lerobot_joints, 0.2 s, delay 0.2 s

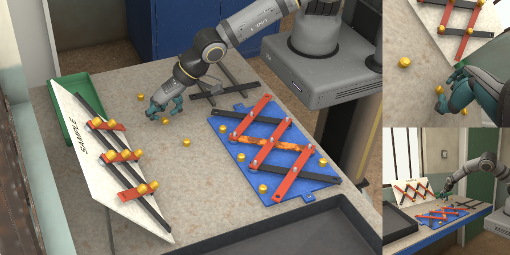R joints -61 49 -55 95 -142 -23 173, 575 138 19, 0 -16 -99, 100 1 0, 17, tips 13 19 91, 14 60 92, 5 37 63. Torso joints 477. Base. Camera 907 1035 830, -31 -68 -66, -92 40 2
{"j1.pos": -60.9, "j2.pos": 48.8, "j3.pos": -54.8, "j4.pos": 94.6, "j5.pos": -141.6, "j6.pos": -23.3, "j7.pos": 173.4, "grip.pos": 21, "thumb_x.pos": 13.5, "thumb_y.pos": 18.7, "thumb_z.pos": 90.6, "index_x.pos": 14.1, "index_y.pos": 59.8, "index_z.pos": 92.0, "middle_x.pos": 5.2, "middle_y.pos": 36.8, "middle_z.pos": 62.5, "t1.pos": 477.2, "forward.pos": 0.0, "left.pos": 0.0, "turn_left.pos": 0.0}

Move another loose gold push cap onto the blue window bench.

{"j1.pos": -69.8, "j2.pos": 63.7, "j3.pos": -66.5, "j4.pos": 91.8, "j5.pos": -135.9, "j6.pos": -28.0, "j7.pos": 172.1, "grip.pos": 21, "thumb_x.pos": 13.5, "thumb_y.pos": 18.8, "thumb_z.pos": 90.7, "index_x.pos": 14.1, "index_y.pos": 59.9, "index_z.pos": 91.9, "middle_x.pos": 5.2, "middle_y.pos": 37.0, "middle_z.pos": 62.2, "t1.pos": 477.1, "forward.pos": 0.0, "left.pos": 0.1, "turn_left.pos": 0.0}
